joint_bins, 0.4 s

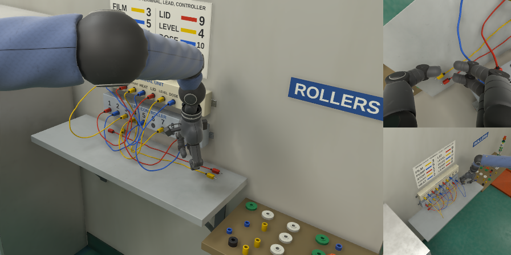R joints 98 46 -115 80 -58 9 64, 930 -393 78, 18 15 -97, 44 87 21, 23, tips 0 -23 158, 15 22 160, -15 22 160. Torso joints 724. Base. Camera 162 -1105 697, 66 61 -43, 70 -72 5

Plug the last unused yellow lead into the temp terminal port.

121 135 136 134 125 107 179 39 128 128 128 128 128 128 128 128 128 130 128 128 128
